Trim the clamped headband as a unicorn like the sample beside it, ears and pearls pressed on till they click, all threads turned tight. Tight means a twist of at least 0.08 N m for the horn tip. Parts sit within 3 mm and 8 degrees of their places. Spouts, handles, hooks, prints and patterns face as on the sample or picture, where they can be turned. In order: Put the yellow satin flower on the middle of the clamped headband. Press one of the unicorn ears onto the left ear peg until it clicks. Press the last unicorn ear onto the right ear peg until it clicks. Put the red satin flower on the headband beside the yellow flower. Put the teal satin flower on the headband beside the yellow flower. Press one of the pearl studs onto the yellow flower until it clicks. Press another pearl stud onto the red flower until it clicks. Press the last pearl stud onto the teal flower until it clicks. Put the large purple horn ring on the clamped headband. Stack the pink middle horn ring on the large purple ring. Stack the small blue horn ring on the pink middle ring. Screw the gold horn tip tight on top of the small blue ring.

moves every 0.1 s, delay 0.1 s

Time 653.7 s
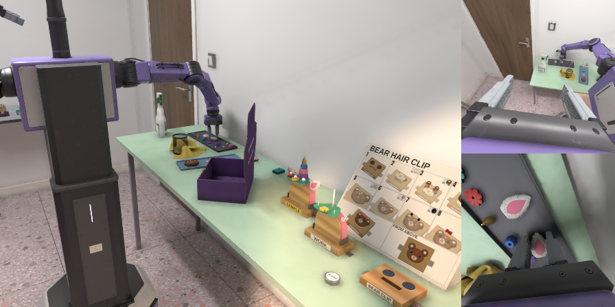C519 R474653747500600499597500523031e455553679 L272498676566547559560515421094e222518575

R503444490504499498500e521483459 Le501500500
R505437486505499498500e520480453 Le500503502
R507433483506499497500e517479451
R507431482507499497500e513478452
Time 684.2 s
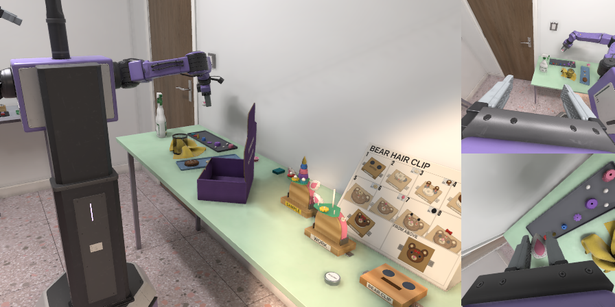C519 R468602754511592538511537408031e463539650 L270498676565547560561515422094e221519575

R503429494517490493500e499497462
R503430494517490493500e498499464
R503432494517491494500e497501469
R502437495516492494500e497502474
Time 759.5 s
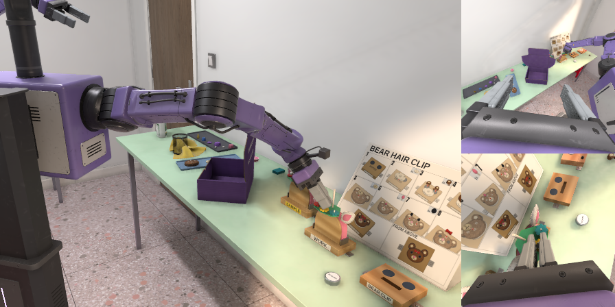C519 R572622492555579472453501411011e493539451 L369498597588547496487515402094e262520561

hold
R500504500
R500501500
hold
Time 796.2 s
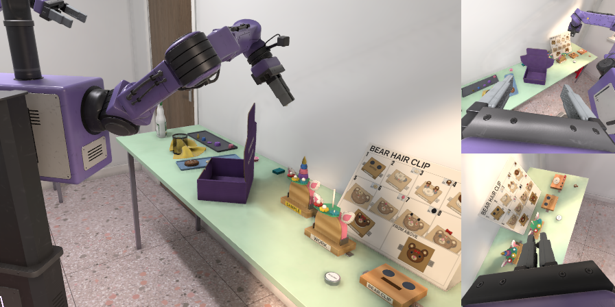C519 R541549504554579472454501411011e482514441 L369498589588547498490515402094e264520551

hold
R500500499
hold
hold
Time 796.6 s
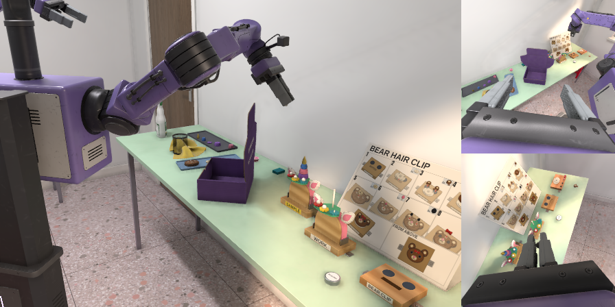C519 R541549504554579472454501411011e482514441 L369498590588547498490515402094e264520551

R504507499
R509516496
R517530492
R523542488
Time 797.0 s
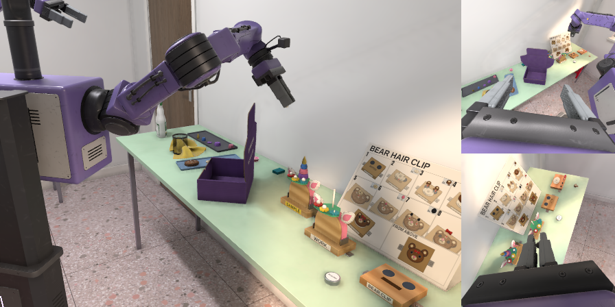C519 R542550504554579472454501411011e483515441 L369498590588547498490515402094e264520551

R528551486
R530556485e508522494
R531558485e508520497
R532558485e508519498
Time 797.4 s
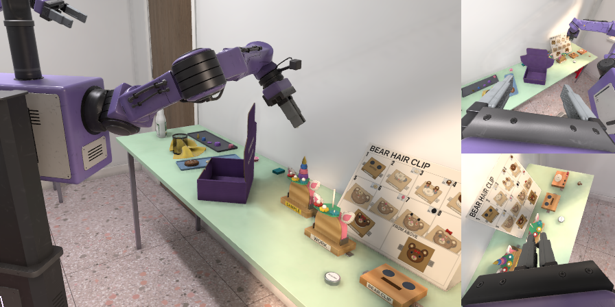C519 R550566500554579472453501411011e486522439 L369498589588547498490515402094e264520551

R532558485e510520501
R532558484e510520502
R532558484e511521504
R532558483e511519506
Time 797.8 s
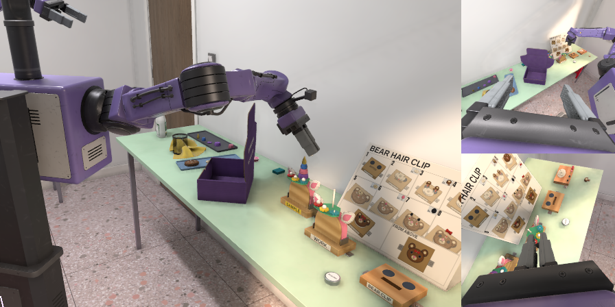C519 R560583495554579472454500411011e489529439 L369498590588547498490515402094e264520551

R532558484e512519509
R532557484
R528552486
R523546488
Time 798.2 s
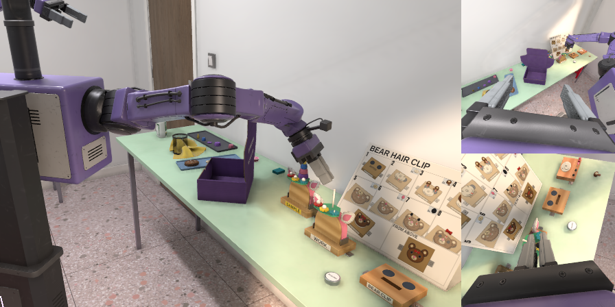C519 R571604490554579472454500411011e493535442 L369498589588547498490515402094e264520551

R515536492
R508527496
R503515499
R501507499
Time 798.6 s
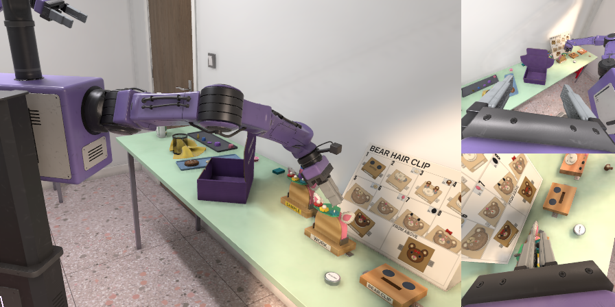C519 R578618487554579472454501411011e496540445 L369498589588547498490515402094e264520551

hold
hold
hold
R499501500
R499503500
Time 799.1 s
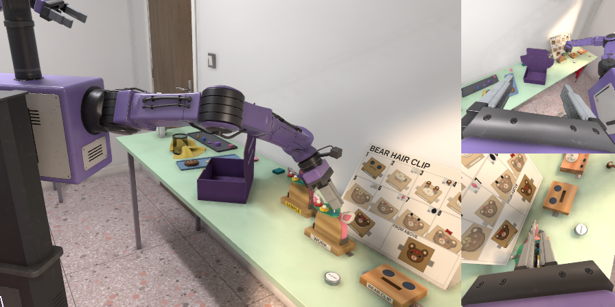C519 R578620486554579472454501411011e496541446 L369498589588547498490515402094e264520551

R499503500500500499500
hold
hold
hold
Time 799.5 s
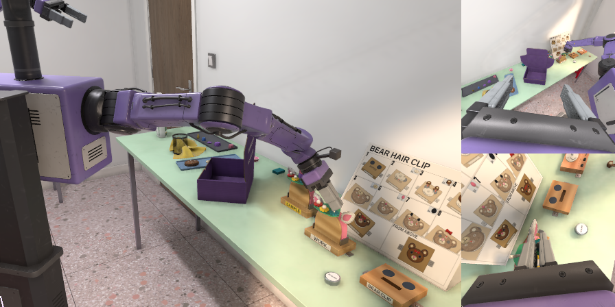C519 R578621486555579472454501411011e496541446 L369498590588547498490515402094e264520551

R500501500
R500503500
R500505500
R500507500
R500508500
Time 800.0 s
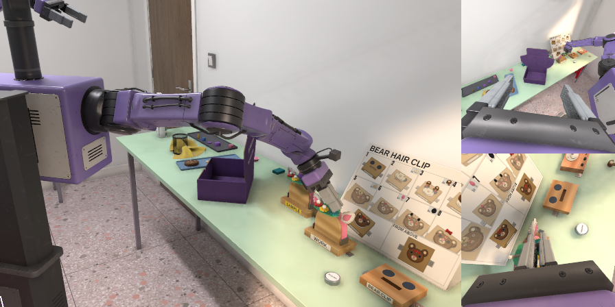C519 R578622486555579472454501411011e497541446 L369498589588547498490515402094e264520551

R500509500
hold
hold
R500504500
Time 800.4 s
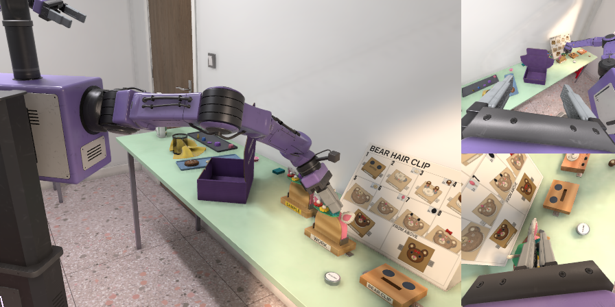C519 R578622487556578472454502411011e497542447 L368498589588547498490515402094e264520551

R500501500
hold
hold
hold
